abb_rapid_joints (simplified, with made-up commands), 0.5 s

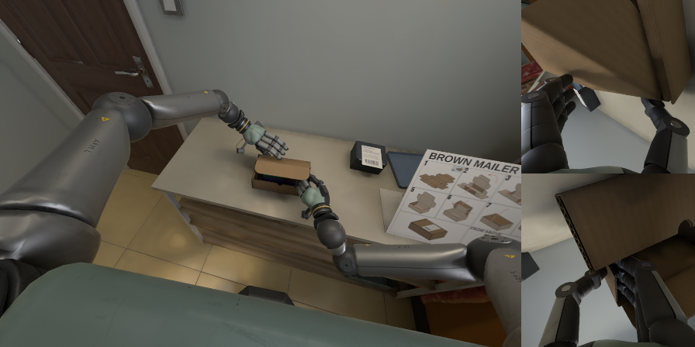R joints 52 39 -117 111 71 -37 -34, 571 -82 890, 95 29 -14, -24 93 28, 0, tips 0 -9 144, 23 5 147, 0 6 147, -23 8 146. L joints 87 24 -113 55 -34 55 20, 656 51 898, -14 -77 -63, 50 49 -71, 102, tips 0 61 145, 23 -59 147, 0 -59 147, -23 -59 147. Torso joints 726. Base. Head 10 52. Camera 129 13 1445, 60 11 -79, 17 -99 0
T_ROB_R: MoveAbsJ [52.2,38.8,-116.6,110.9,71.1,-37.1,-34.5], v10, fine, tool0;
T_ROB_R: g_MoveTo 0.0;
T_ROB_R: Set_thumb [0.0,-9.3,144.0];
T_ROB_R: Set_index [23.0,4.5,146.6];
T_ROB_R: Set_middle [0.0,6.4,146.7];
T_ROB_R: Set_ring [-23.0,7.8,146.1];
T_ROB_L: MoveAbsJ [86.6,23.5,-113.2,55.0,-34.2,54.9,20.4], v10, fine, tool0;
T_ROB_L: g_MoveTo 101.7;
T_ROB_L: Set_thumb [0.0,60.6,145.0];
T_ROB_L: Set_index [23.0,-58.8,146.9];
T_ROB_L: Set_middle [0.0,-58.8,146.7];
T_ROB_L: Set_ring [-23.0,-58.8,146.5];
Set_torso [725.8];
Set_base [0.0,0.0,0.0];
Set_head [9.9,52.1];

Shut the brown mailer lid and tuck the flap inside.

T_ROB_R: MoveAbsJ [52.2,38.8,-116.6,110.9,70.9,-37.1,-34.1], v10, fine, tool0;
T_ROB_R: g_MoveTo 1.4;
T_ROB_R: Set_thumb [0.0,-10.3,144.0];
T_ROB_R: Set_index [23.0,5.7,146.6];
T_ROB_R: Set_middle [0.0,8.6,147.1];
T_ROB_R: Set_ring [-23.0,8.9,146.1];
T_ROB_L: MoveAbsJ [86.3,24.9,-111.7,57.5,-34.3,52.3,21.4], v20, fine, tool0;
T_ROB_L: g_MoveTo 102.8;
T_ROB_L: Set_thumb [0.0,61.5,144.9];
T_ROB_L: Set_index [23.0,-59.5,146.7];
T_ROB_L: Set_middle [0.0,-59.5,146.5];
T_ROB_L: Set_ring [-23.0,-59.5,146.4];
Set_head [9.8,52.2];
